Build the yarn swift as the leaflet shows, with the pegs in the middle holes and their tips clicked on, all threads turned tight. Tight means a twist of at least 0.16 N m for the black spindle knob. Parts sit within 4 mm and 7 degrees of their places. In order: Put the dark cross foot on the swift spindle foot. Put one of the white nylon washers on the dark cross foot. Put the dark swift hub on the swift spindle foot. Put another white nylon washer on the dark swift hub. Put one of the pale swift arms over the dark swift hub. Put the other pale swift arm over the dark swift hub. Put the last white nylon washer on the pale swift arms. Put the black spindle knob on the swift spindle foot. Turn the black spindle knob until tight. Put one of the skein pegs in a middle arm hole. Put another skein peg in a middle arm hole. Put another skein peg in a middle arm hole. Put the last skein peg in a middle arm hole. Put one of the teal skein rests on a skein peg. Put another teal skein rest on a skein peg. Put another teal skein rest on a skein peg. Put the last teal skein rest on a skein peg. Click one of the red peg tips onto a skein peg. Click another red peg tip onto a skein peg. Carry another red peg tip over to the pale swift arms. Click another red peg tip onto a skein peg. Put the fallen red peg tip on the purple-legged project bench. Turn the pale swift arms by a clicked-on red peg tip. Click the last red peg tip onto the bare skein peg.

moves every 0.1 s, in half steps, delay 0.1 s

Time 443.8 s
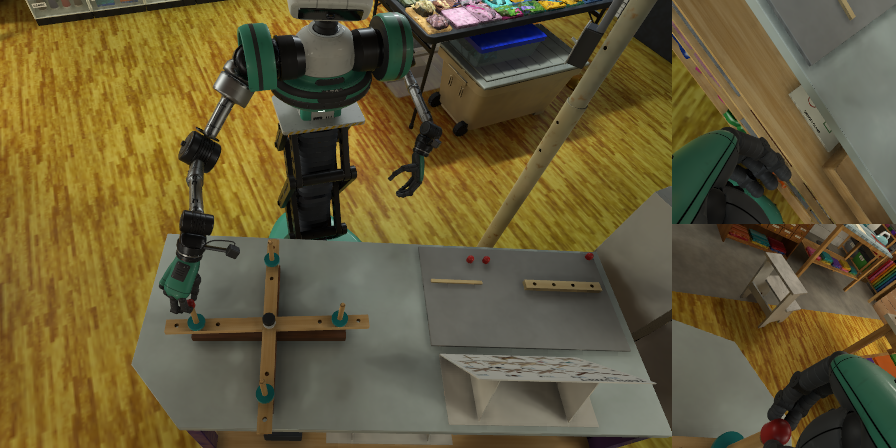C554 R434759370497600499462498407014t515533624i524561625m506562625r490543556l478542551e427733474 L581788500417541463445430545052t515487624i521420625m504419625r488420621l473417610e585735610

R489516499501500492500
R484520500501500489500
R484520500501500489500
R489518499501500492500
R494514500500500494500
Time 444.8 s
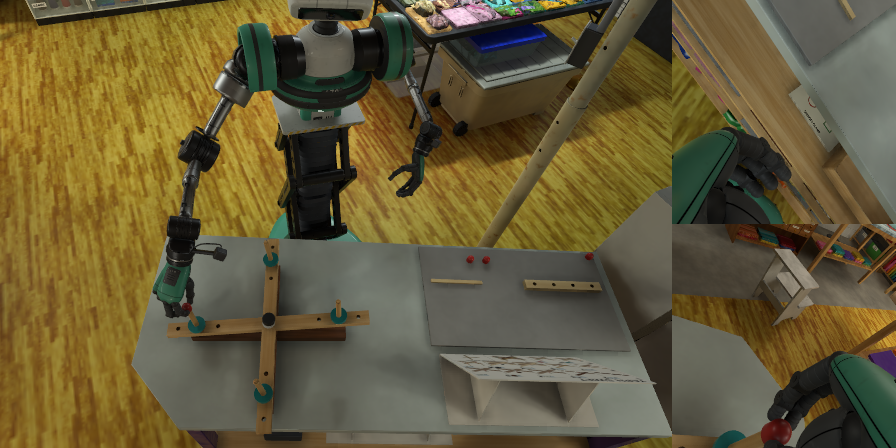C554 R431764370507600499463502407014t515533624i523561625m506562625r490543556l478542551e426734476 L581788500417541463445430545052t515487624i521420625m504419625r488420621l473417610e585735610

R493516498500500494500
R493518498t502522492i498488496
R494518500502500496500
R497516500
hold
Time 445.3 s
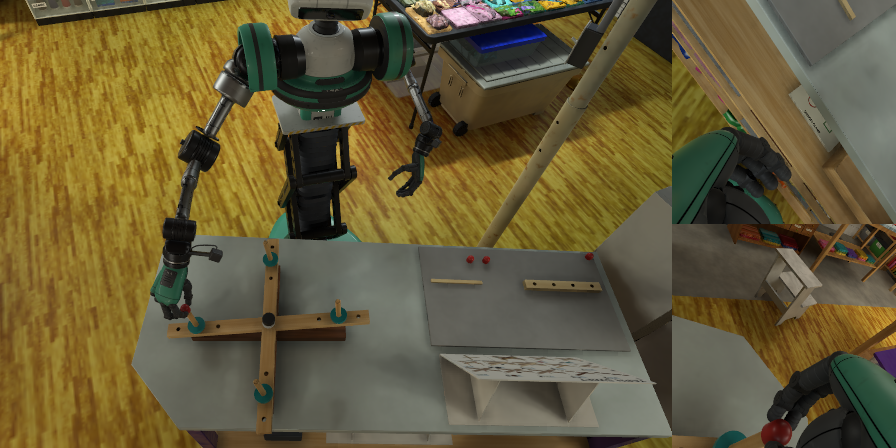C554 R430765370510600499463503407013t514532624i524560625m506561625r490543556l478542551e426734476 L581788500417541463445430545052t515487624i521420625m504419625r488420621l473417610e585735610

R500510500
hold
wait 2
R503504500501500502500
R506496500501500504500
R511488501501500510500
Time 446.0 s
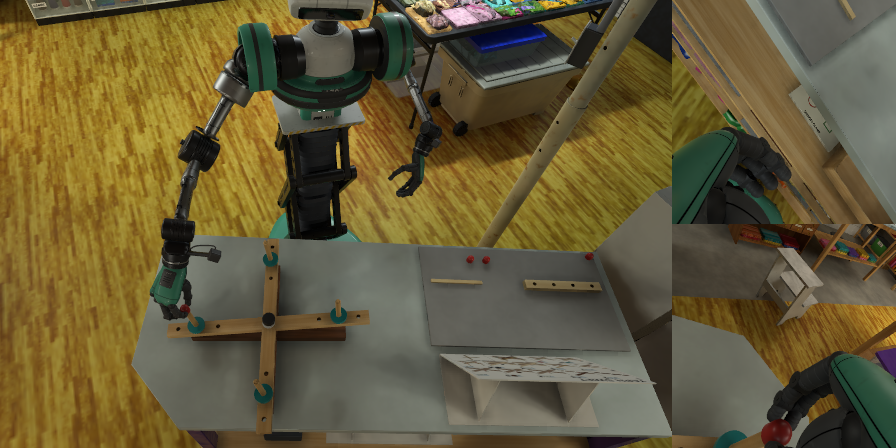C554 R430765370510600499463503407013t514532624i524560625m506561624r490543556l478542551e426734476 L581788500417541463445430545052t515487624i521420625m504419625r488420621l473417610e585735610

R517480501501500513500
R518478500501500513500
R517482501501500510500
R511490509501498504500t503523492m500490496
R504496520501496502500
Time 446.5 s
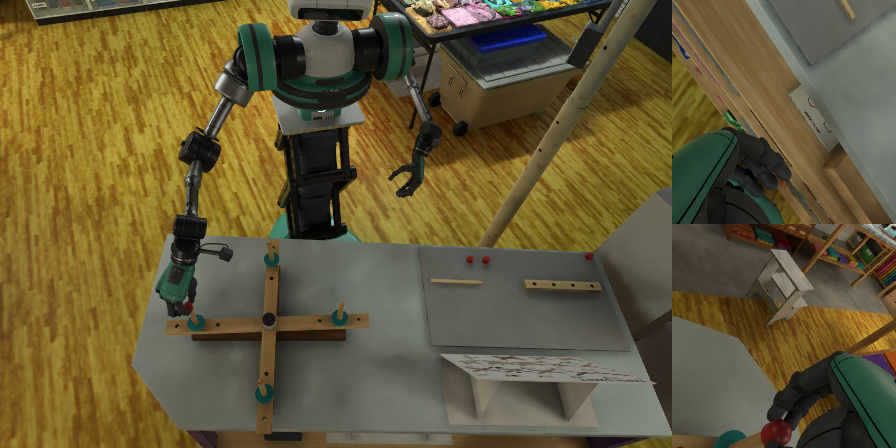C554 R433761370501600499462500407013t514532624i524560625m506561625r490543556l478542551e427733475 L581788500417541463445430545052t515487624i521420625m504419625r488420621l473417610e585735610

R499500535500492500500
R501500552500490500500
R507502571502486499500
R516500582502484499500
R527500591502482499500
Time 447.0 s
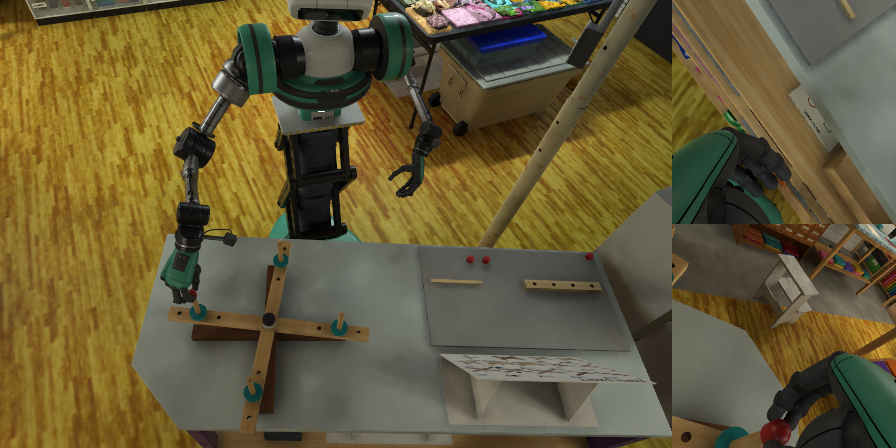C554 R434761380500600499469499405013t515532624i524560625m506561625r490543556l478542551e420737483 L581788500417541463445430545052t515487624i521420625m504419625r488420621l473417610e585735610

R538500595500480500500
R553502597503478500500
R566500594503478500500
R580500584502478499500e487508546
R589500574502476499500
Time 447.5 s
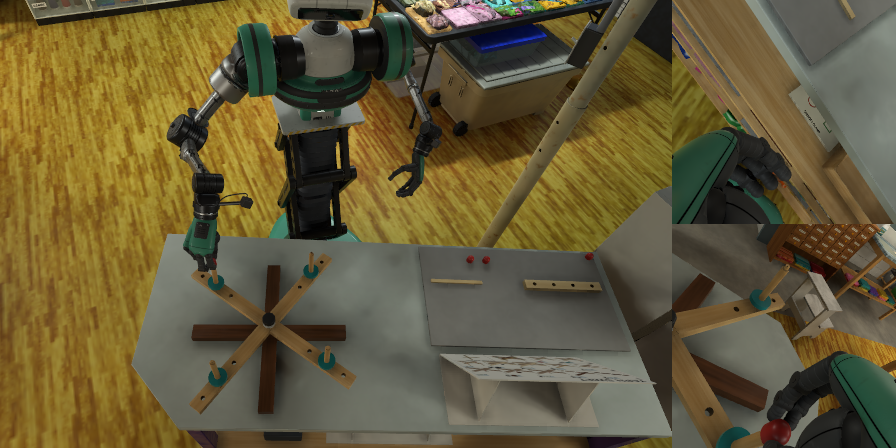C554 R446761406500600499488499401013t515532624i524560625m506561625r490543556l478542551e411741504 L581788500417541463445430545052t515487624i521420625m504419625r488420621l473417610e585735610

R594500561502476499500
R595500547502478499500
R593502533502482499500
R588500521502482499500
R577500512502484499500
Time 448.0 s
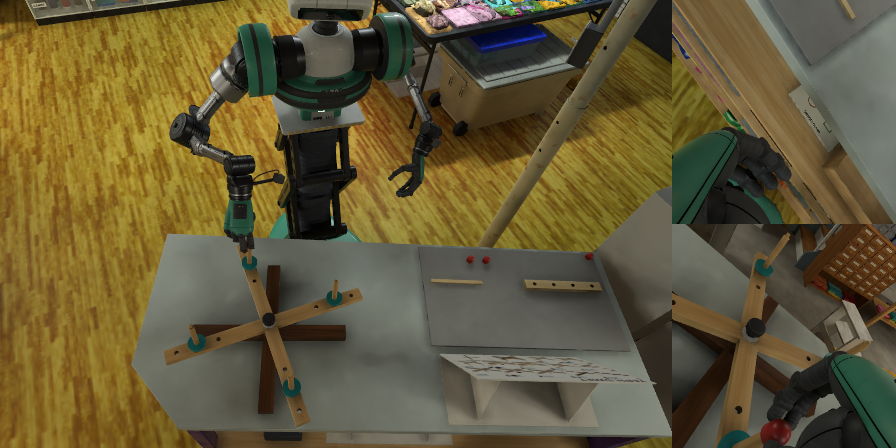C554 R467761419500600499505499400013t515532624i524560625m506561625r490543556l478542551e413743504 L581788500417541463445430545052t515487624i521420625m504419625r488420621l473417610e585735610

R563500505500488500500
R544500501500492500500
R528500499500494500500
hold
R504500499
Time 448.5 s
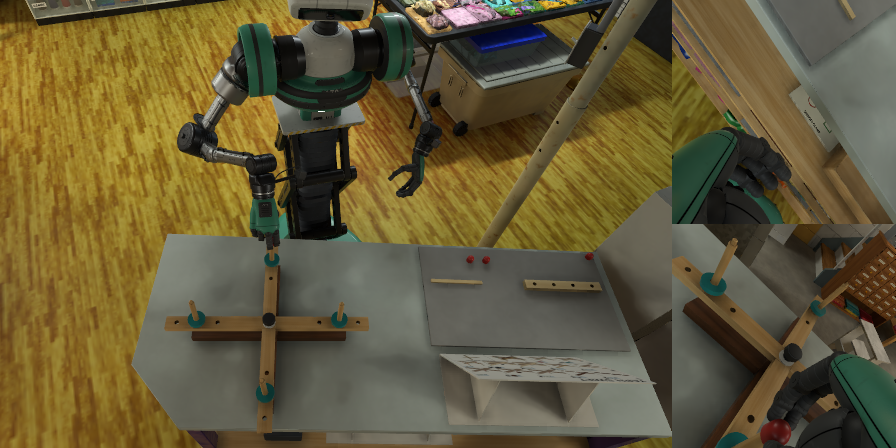C554 R482761421499600500515500401013t515532624i524560625m506561625r490543556l478542551e419746498 L581788500417541463445430545052t515487624i521420625m504419625r488420621l473417610e585735610

hold
hold
hold
R500508506496500498500
R499516511492500499500
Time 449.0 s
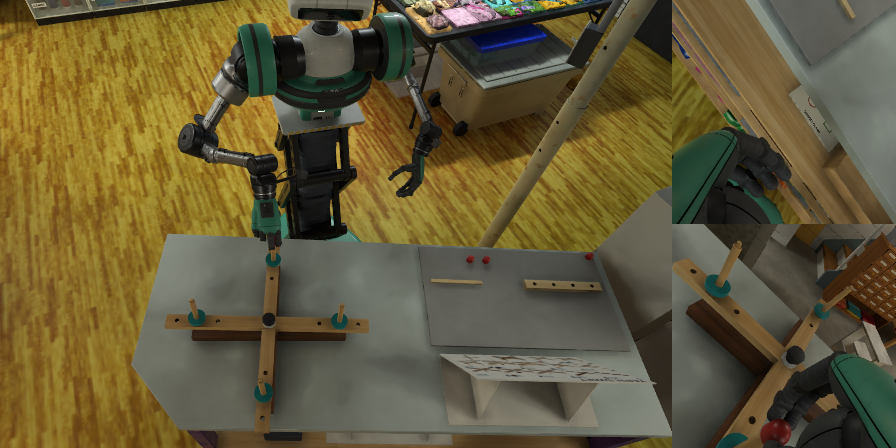C554 R482761421500600500515500401013t515532624i524560625m506561625r490543556l478542551e419746498 L581788500417541463445430545052t515487624i521420625m504419625r488420621l473417610e585735610

R499524517487500501500
R499526517486500499500
R496526514489500499500
R492524509
R492524507
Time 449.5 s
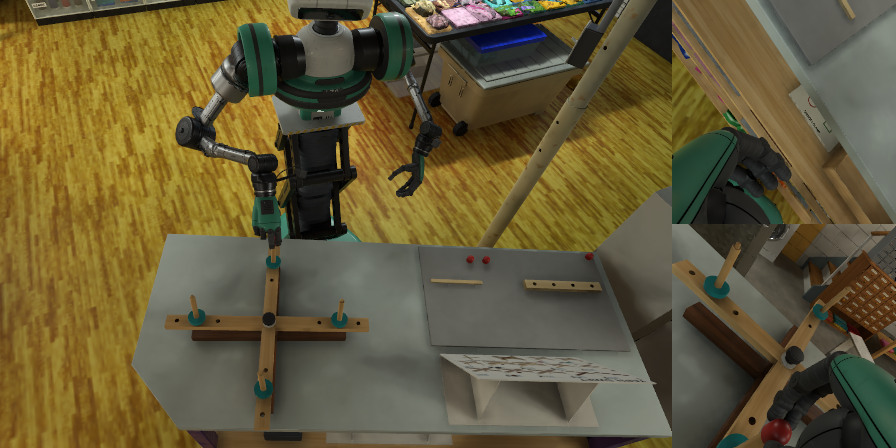C554 R481766424501599489515489402013t515533624i524560625m506561624r490543556l478542551e416746506 L581788500417541463445430545052t515487624i521420625m504419625r488420621l473417610e585735610

R491522502
R492514499
R495506497
R498496491508500501500
R499486487511500501500
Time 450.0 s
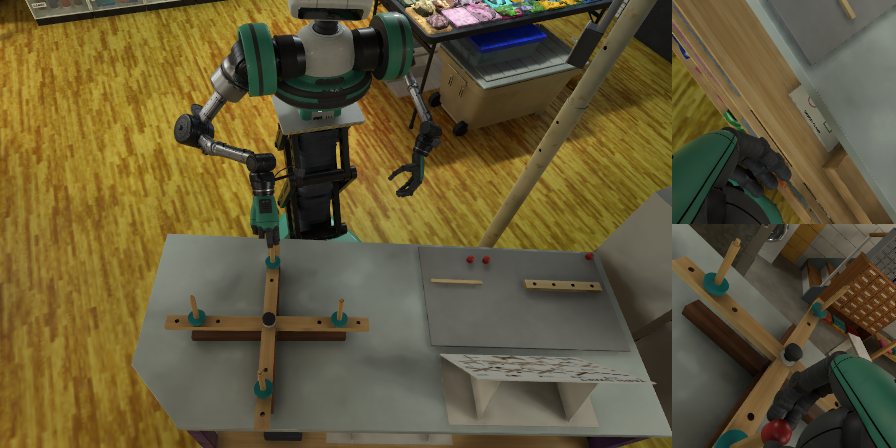C554 R480766425501599489515489402013t515532624i524560625m506561624r490543556l478542551e414746508 L581788500417541463445430545052t515487624i521420625m504419625r488420621l473417610e585735610

R498480483514500501500t503523491m500491496
R498478483514500501500
R501482489
hold
hold
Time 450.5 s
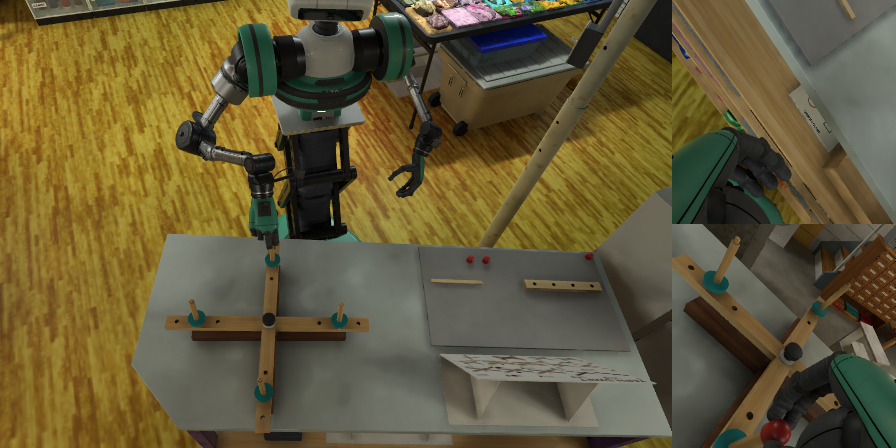C554 R480762422500600499515499401013t515533624i524560625m507562625r490543556l478542551e417745500 L581788500417541463445430545052t515487624i521420625m504419625r488420621l473417610e585735610

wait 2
Rt503519493i498489496m499492497
R500498500t501508498i499495499m500497499
Rt500499500i500501500m500501500
Rt500499500
Rt500499500i500502500m500502500
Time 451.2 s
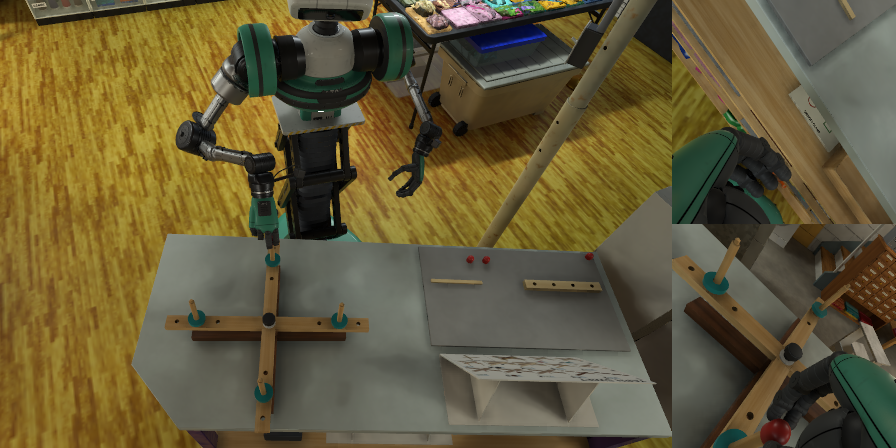C554 R480762422500600498515499401016t515531624i524562625m507563625r490543556l478542551e417745500 L581788500417541463445430545052t515487624i521420625m504419625r488420621l473417610e585735610

R500498500t500498500i500502500m500502500
R500492500t500496500i500505500m500504500
R500488500t500494500i499507500m500507500r500500503l500500503
R500486500i499505500m500505500r500498506l501498505
R500486500r500496505l500498503
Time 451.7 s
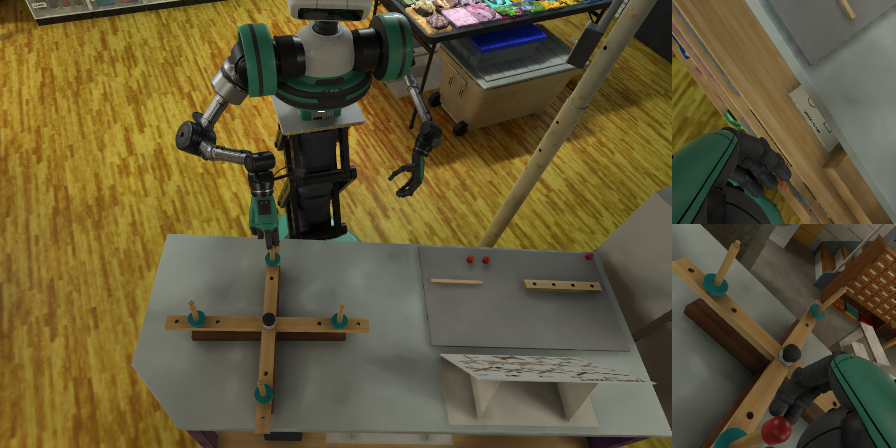C554 R480760422500600499515499401029t515525624i524569625m507570625r490543559l478541553e417745499 L581788500417541463445430545052t515487624i521420625m504419625r488420621l473417610e585735610

Rm500499500r500498505l501498505
Rr500501503
Rr500501503l501499504
Rr500500502l500500502
R500498500t500497500i500503500m500503500
R500494500r500499501
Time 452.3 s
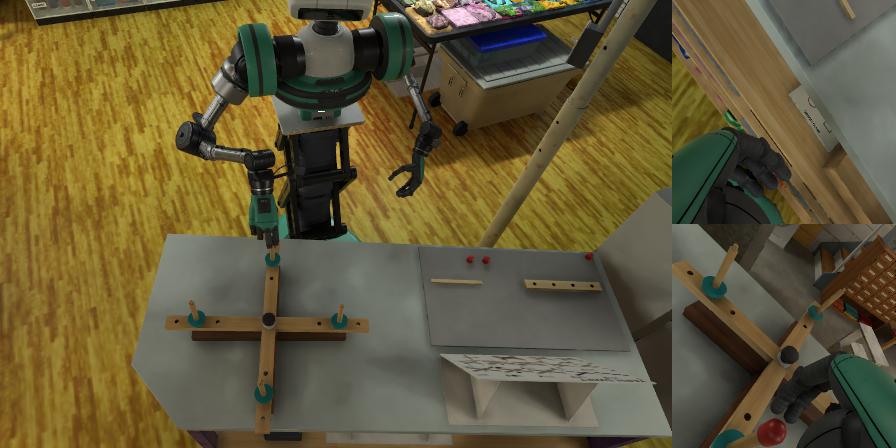C554 R480759422500600499515499401030t515524624i523569625m507569625r490541565l479539559e418745499 L581788500417541463445430545052t515487624i521420625m504419625r488420621l473417610e585735610

R500486497
R505468490r500500501
R516460478
R538484453502502499500
R559520427502504499500
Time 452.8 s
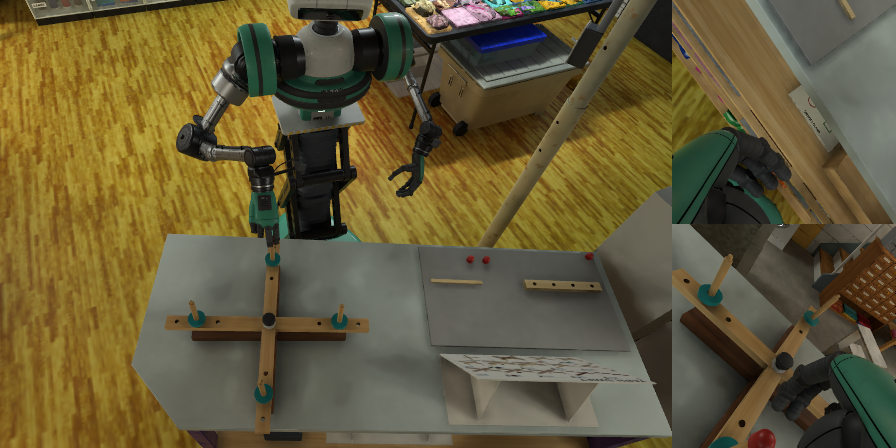C554 R482753419500600498515498401036t515521624i523572625m507572625r490540566l478539559e422744491 L581788500417541463445430545052t515487624i521420625m504419625r488420621l473417610e585735610

R569540412
R569548415500504500500
R557566429500504500500
R543586446
R528602468497502500500
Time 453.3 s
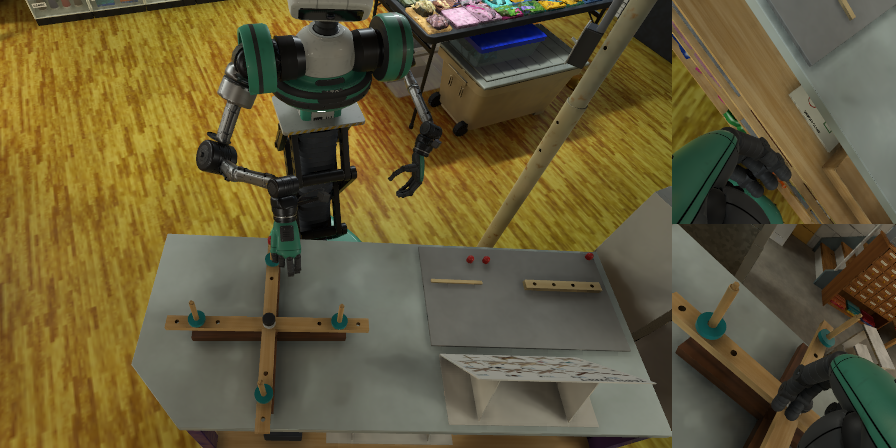C554 R498765400500600501511501401036t515521624i523572625m507572625r490540566l478539559e439746481 L581788500417541463445430545052t515487624i521420625m504419625r488420621l473417610e585735610

R514604485
R503586495
R502558499
R500528500
R498510501
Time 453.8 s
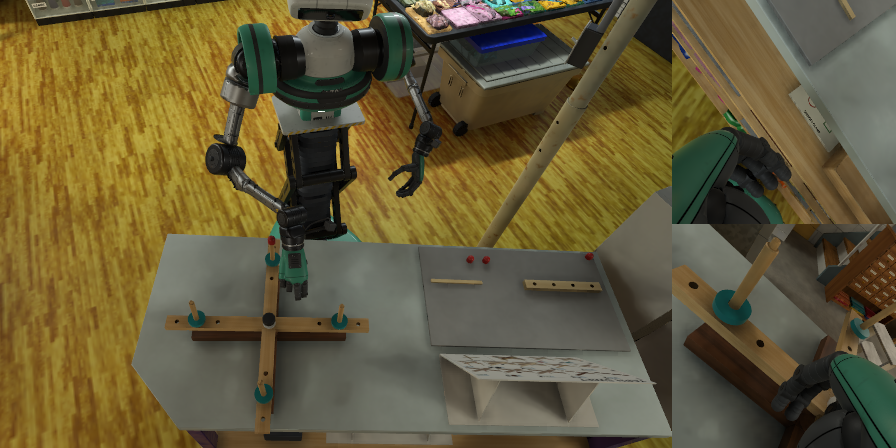C554 R501785397500600500511500401036t515521624i523572625m507572625r490540566l478539559e442750484 L581788500417541463445430545052t515487624i521420625m504419625r488420621l473417610e585735610

hold
hold
hold
R500500500 B500503506
B501508518
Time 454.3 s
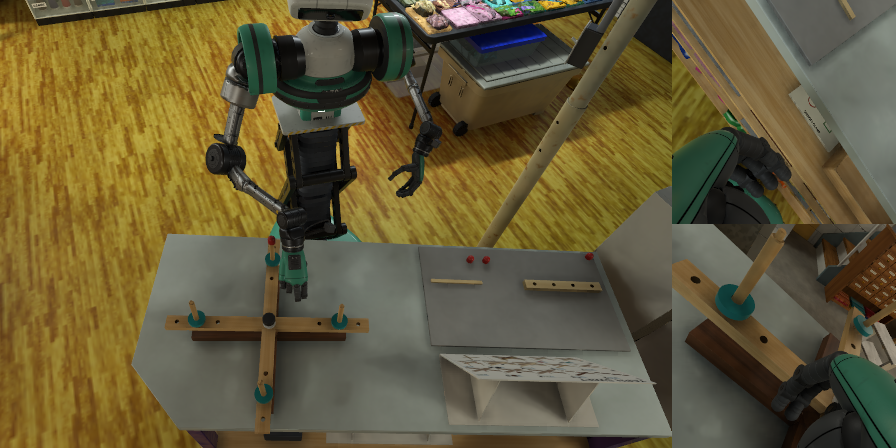C554 R502786397500600500511500401036t515521624i523572625m507572625r490540566l478539559e442750484 L582788500417541463445430545052t515487624i521420625m504419625r488420621l473417610e585735611

B502514532
B503520544
B503525554
B503529564
B503532572
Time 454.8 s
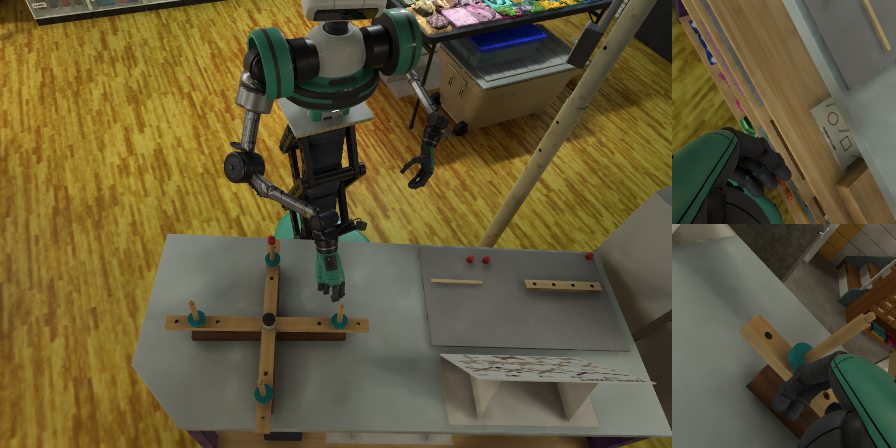C554 R536786399500600500527500404036t515521624i523572625m507572625r490540566l478539559e463750476 L598788514424541450438430535052t515487624i521420625m504419625r488420621l473417610e583735624

B503535578
B503536581
B503536581
B503536579
B503534576
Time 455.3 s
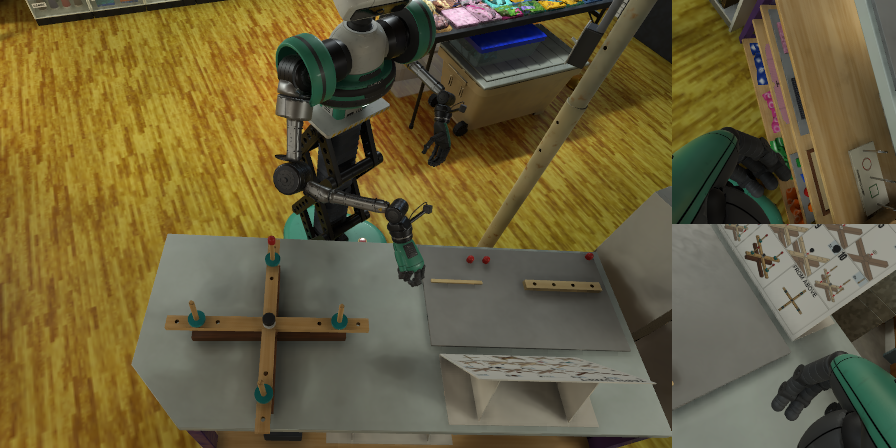C554 R593786416500600500553500415036t515521624i523572625m507572625r490540566l478539559e501750469 L620788544441541430431430517052t515487624i521420625m504419625r488420621l473417610e575735645

B503531570
B503527561
B503523551
B502518540
B502512528
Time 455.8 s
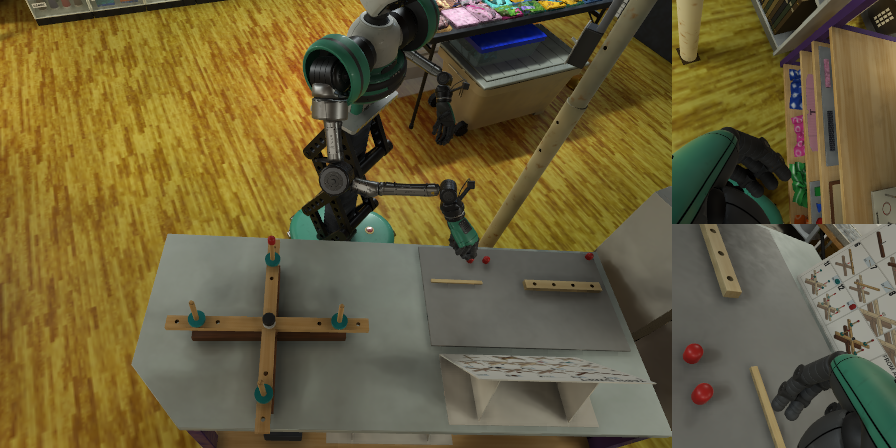C554 R628786437500600500568500427036t515521624i523572625m507572625r490540566l478539559e526750471 L630788568456541420429430503052t515487624i521420625m504419625r488420621l473417610e567735657

B501506514
hold
hold
hold
hold
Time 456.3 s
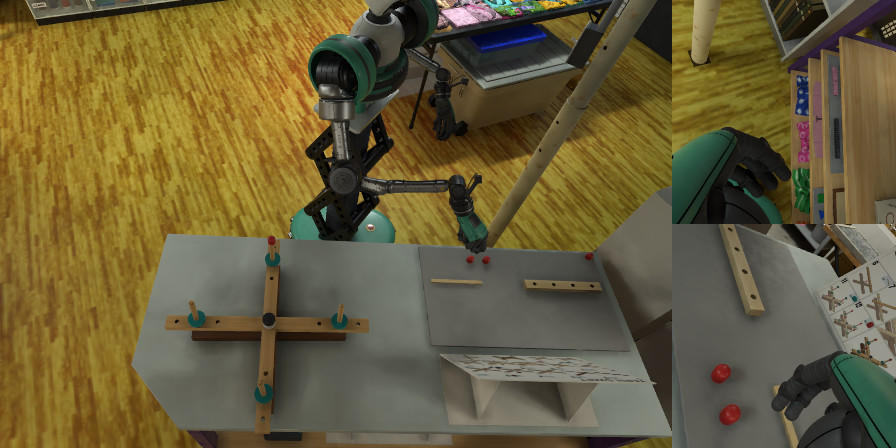C554 R634786441500600500571500430036t515521624i523572625m507572625r490540566l478539559e533750472 L631788572459541419429430501052t515487624i521420625m504419625r488420621l473417610e564735660

hold
hold
hold
hold
R517524498
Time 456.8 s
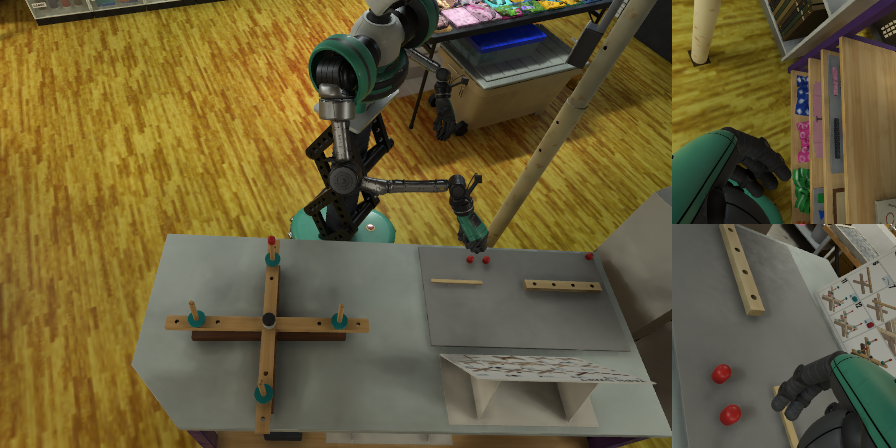C554 R634786441500600500571500430036t515521624i523572625m507572625r490540566l478539559e532750472 L631788572459541419429430501052t515487624i521420625m504419625r488420621l473417610e564735660

R537550500
R550576499
R547586499
R531578499
R511556501
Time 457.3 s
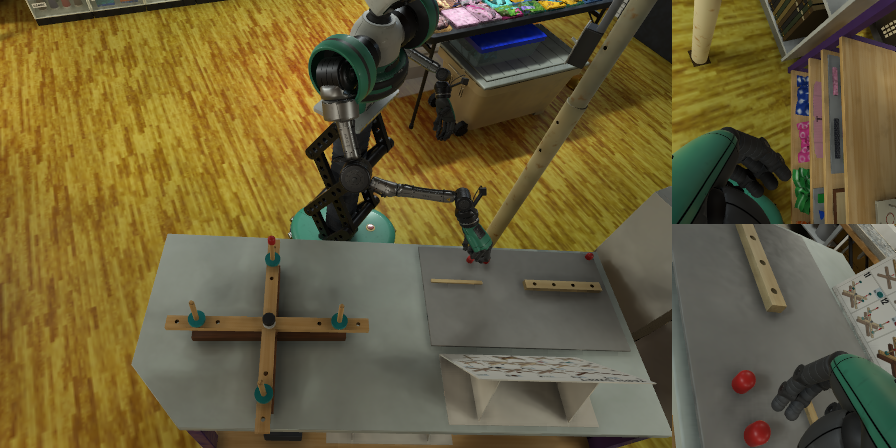C554 R644803441500600500571500430036t515521624i523572625m507572625r490540566l478539559e542750477 L631788572459541419429430501052t515487624i521420625m504419625r488420621l473417610e564735660

R500528500
hold
R500500500
hold
hold
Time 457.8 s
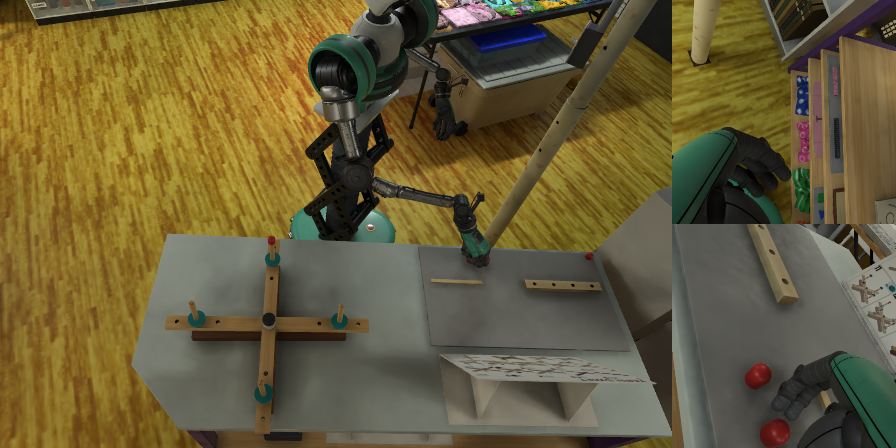C554 R644807441500600500571500430036t515521624i523572625m507572625r490540566l478539559e543751478 L631788572459541419429430501052t515487624i521420625m504419625r488420621l473417610e564735660

hold
R500498500t500505500i500495500m500496500
hold
Rt500505500i500495500m500496500
R502502499t500504500i500494500m500496500
Rt500504500i500495500m500496500
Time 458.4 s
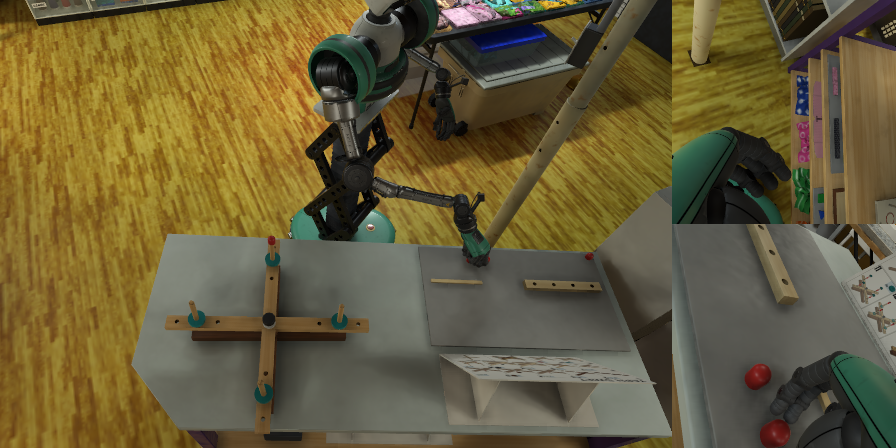C554 R644807441500600500571500430026t515526624i523567626m507568625r490540566l478539559e543751478 L631788572459541419429430501052t515487624i521420625m504419625r488420621l473417610e564735660

Rt500504500i500494500m500496500
Rt500504500i500494500m500496500
Rt500504500i500494500m500496500
Rt500499500i500499499m500495500
Rt501505499i500497499m500499500
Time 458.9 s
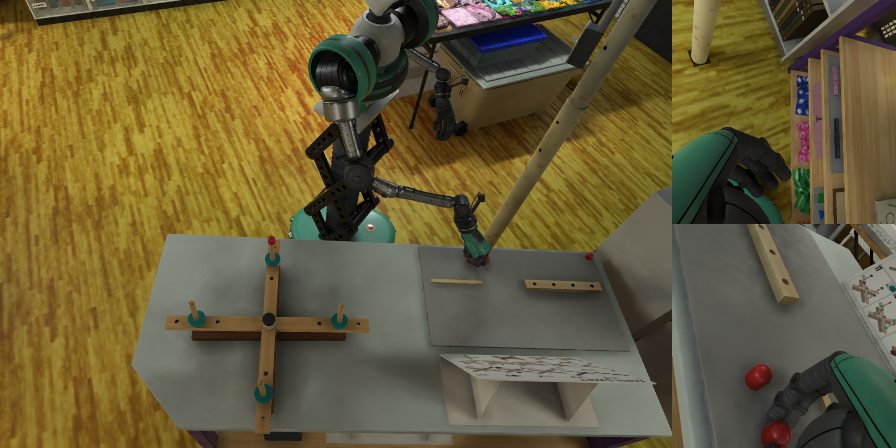C554 R644807441500600500571500430017t515530625i524560626m507563625r490540566l478539559e543751478 L631788572459541419429430501052t515487624i521420625m504419625r488420621l473417610e564735660

Rt502514496i499494498m499496498r500500498l501500498
Rt502521493i499491497m499494496r500500497
Rt501516495i499492497m499494497l501500497
Ri498491497m500493497r500500497
R500496500t502514496m500492497r500500497l501500498
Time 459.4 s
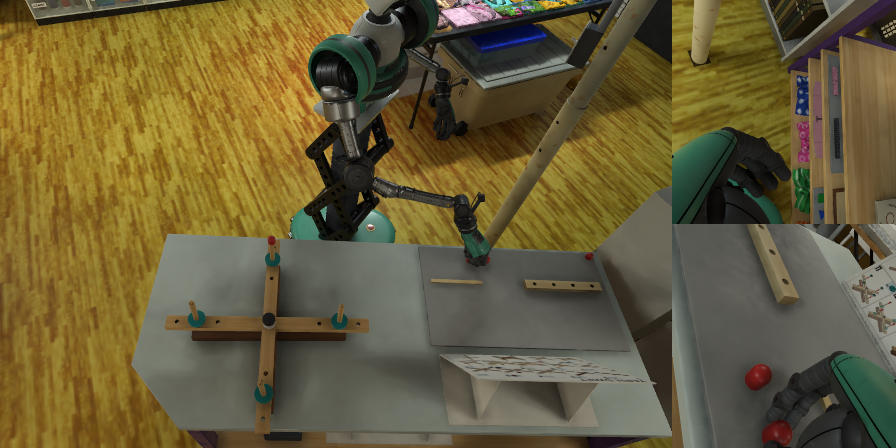C554 R644807441500600500571500430013t514532624i524558625m506563625r490540563l479539557e543751478 L631788572459541419429430501052t515487624i521420625m504419625r488420621l473417610e564735660

R500488500t502515496m500491497l500500498
R497462497r500500497l500500498
R491438489500502500500
R470428465500510500500t503516495r500501497l500501498
R444432440501518502500t503517494i498491497l500501498
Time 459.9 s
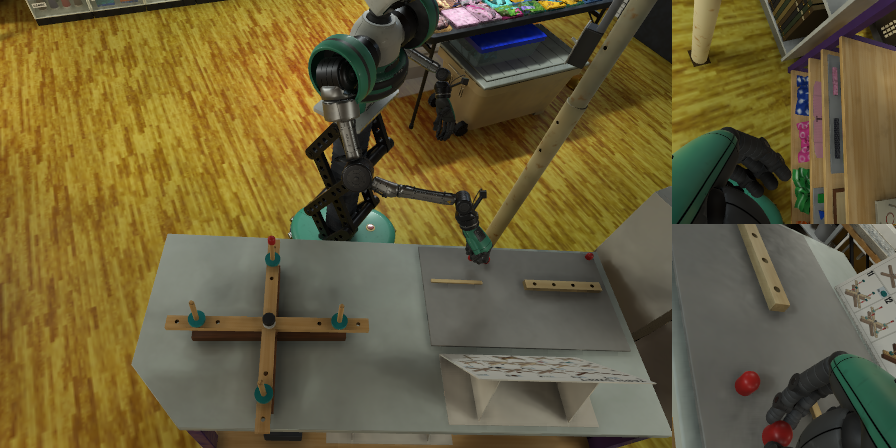C554 R643800440501600500571499429014t514532624i524558625m506562625r490540560l479539554e542750476 L631788572459541419429430501052t515487624i521420625m504419625r488420621l473417610e564735660

R428438422501522502500t503519494i498490497m500490496r500501498l500501498
R425442417500524500500t503521492i498489496m500489495r500501498e456482465
R425442417500524500500l500501499
R425442417500524500500t503520493r499501499l500501499
R426444419501524502500
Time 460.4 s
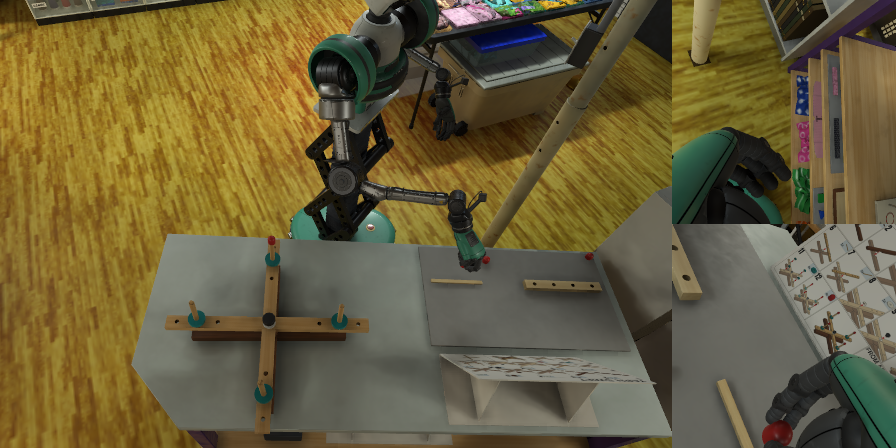C554 R627784421501600500556499417013t514532624i524558626m506562625r490542557l478541552e531747468 L631788572459541419429430501052t515487624i521420625m504419625r488420621l473417610e564735660

R426444419500524503500
R426442416498524501500
R426442416500524500500
R425442417500524500500
R425442417498524501500
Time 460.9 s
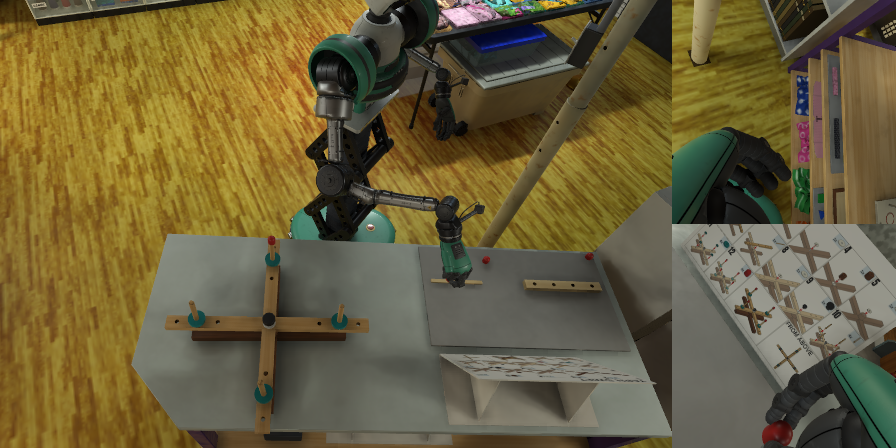C554 R606768398501600500536500407013t514532624i524558625m506562625r490542556l478542551e523740460 L631788572459541419429430501052t515487624i521420625m504419625r488420621l473417610e564735660

R426442416498524501500
R426442416500524500500
R427444420500524500500
R434450428501522502500
R448460444500518503500
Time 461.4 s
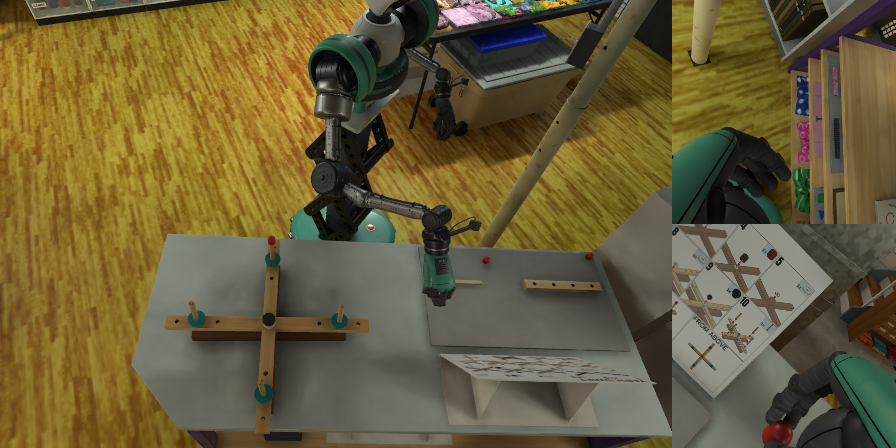C554 R587754377501600500515500401013t514532624i524558625m506562625r490542556l478542551e522731453 L631788572459541419429430501052t515487624i521420625m504419625r488420621l473417610e564735660

R466472461498512501500
R483486480
hold
hold
hold
hold
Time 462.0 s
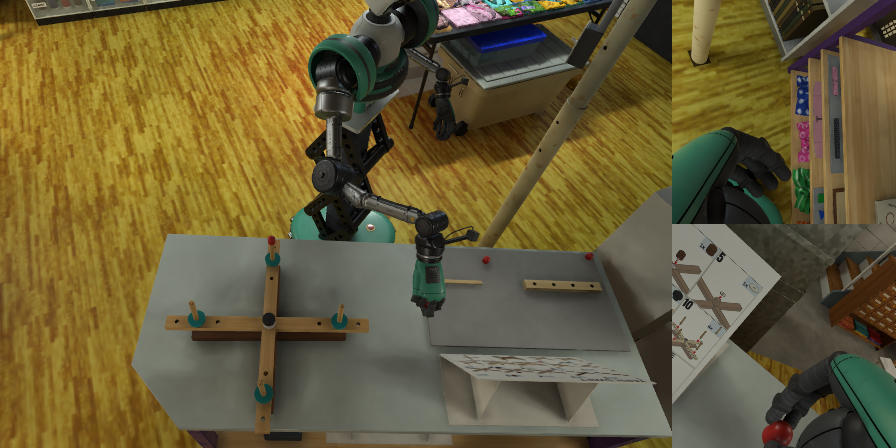C554 R581749370500600500508500400013t514532624i524558625m506562625r490542556l478542551e522729452 L631788572459541419429430501052t515487624i521420625m504419625r488420621l473417610e564735660

hold
R501500502
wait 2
R500500500
hold
B499498497
B496494488
B492486474
B488479460
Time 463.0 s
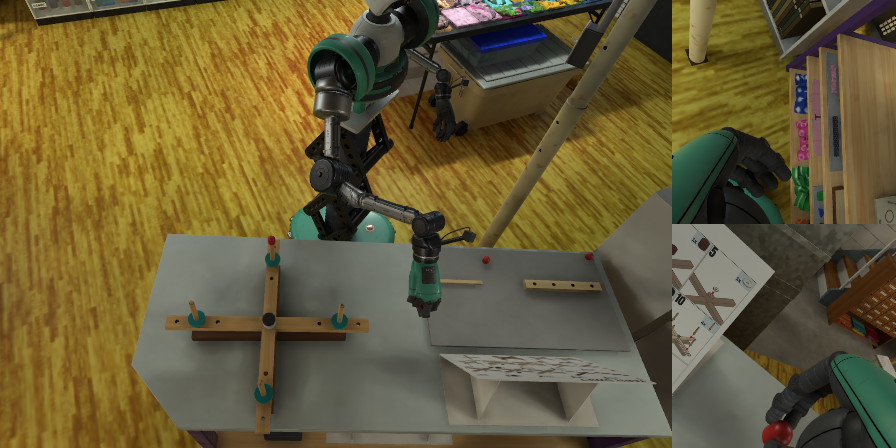C554 R574749368499600500505500400013t514532624i524558625m506562625r490542556l478542551e516729452 L630789569456541420429429503052t515487624i521420625m504419625r488420621l473417610e565735658

B484472449
B480468439
B477464431
B476462427
B475461425
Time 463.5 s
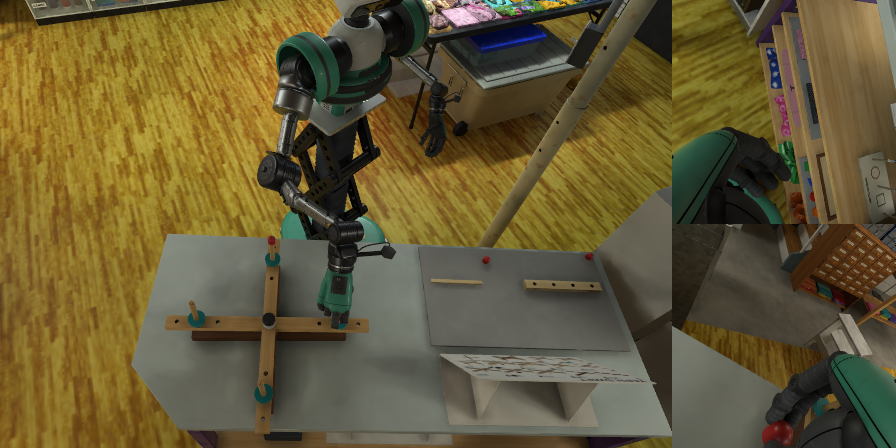C554 R512749360500600500483500401013t514532624i524558625m506562625r490542556l478542551e475729455 L610788544440541432431430518052t515487624i521420625m504419625r488420621l473417610e567735646

B476462426
B477464430
B480467438
B483472447
B487478458
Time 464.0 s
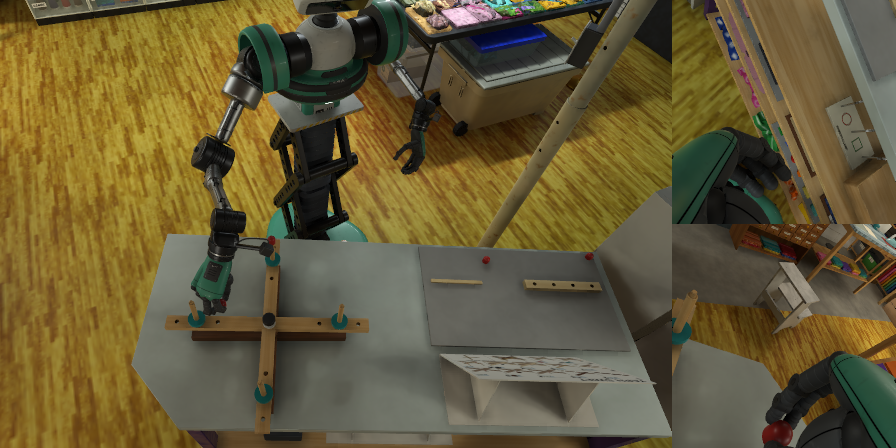C554 R446749368500600500460500408013t514532624i524558625m506562625r490542556l478542551e432729469 L584788524425541448437430534052t515487624i521420625m504419625r488420621l473417610e567735633

B491485471
B495492485
hold
hold
hold
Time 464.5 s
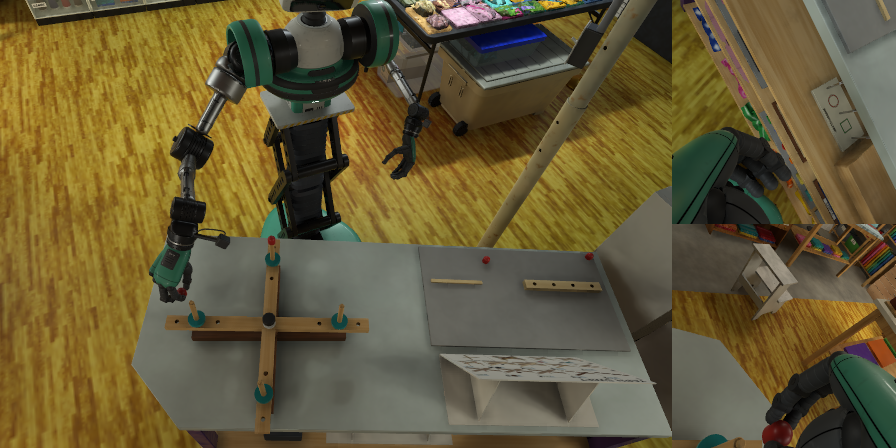C554 R431749373500600500455500410013t514532624i524558625m506562625r490542556l478542551e423729473 L578788520423541452439430537052t515487624i521420625m504419625r488420621l473417610e567735630

hold
hold
hold
hold
hold
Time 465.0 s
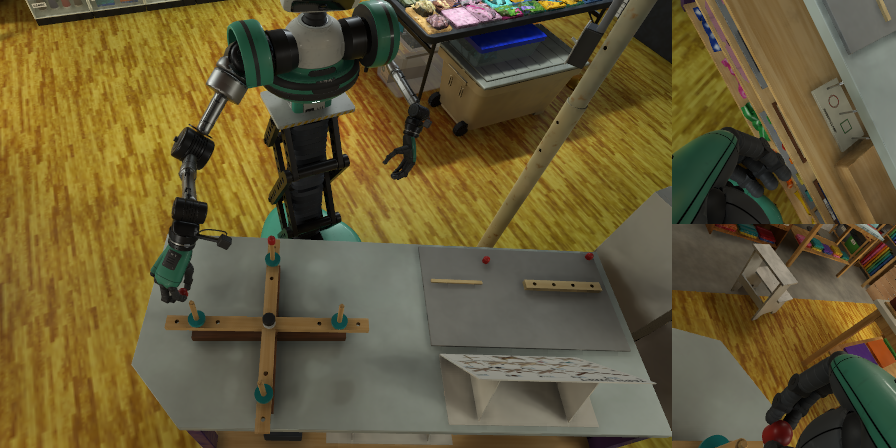C554 R431749373500600500455500410013t514532624i524558625m506562625r490542556l478542551e423729473 L578788520423541452439430537052t515487624i521420625m504419625r488420621l473417610e567735630

R508516501497502503500
R514532504494502502500
R514542504494502502500t504520493i497489496r500501499
R507538502
R503524500498502501500
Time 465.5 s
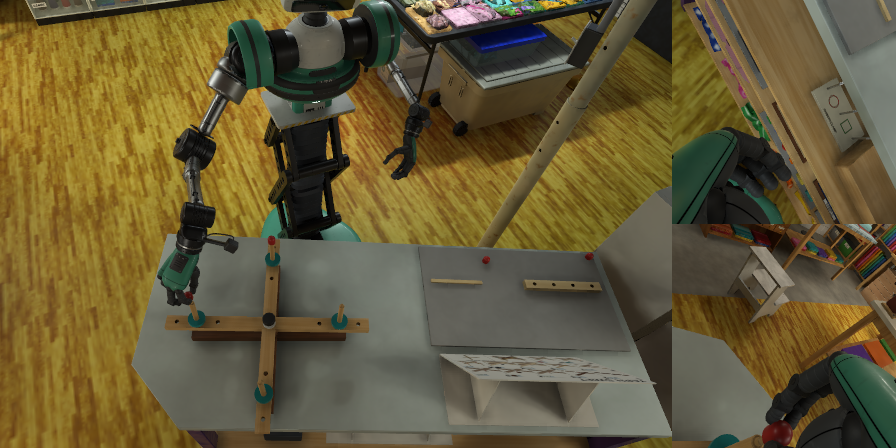C554 R434756373498600497454496411013t515532624i524558626m506562625r490543556l478542551e423732476 L579788520423541452439430537052t515487624i521420625m504419625r488420621l473417610e567735630

R500510500
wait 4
R500498500
R498498501
hold
hold
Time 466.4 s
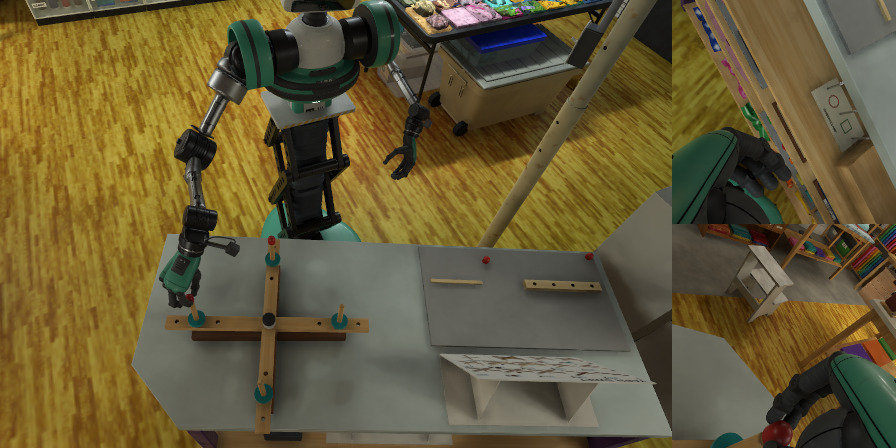C554 R434757373498600496454496411013t515532624i523558626m506562625r490543556l478542551e423733476 L579788520423541452440430537052t515487624i521420625m504419625r488420621l473417610e567735630

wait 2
R500500497
R500502497
R502504499
R501506502
R498508501
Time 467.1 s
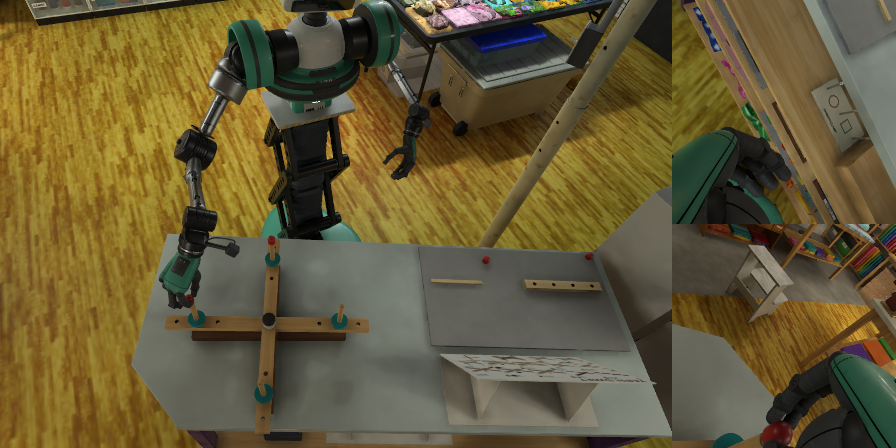C554 R434758373498600496454496411013t515532624i523558626m506562625r490543556l478542551e424733476 L579788520423541452440430537052t515487624i521420625m504419625r488420621l473417610e567735630

R494510500499500496500
R489514499501500492500
R484518500501500489500
R484520500499500487500
R489518502499500490500
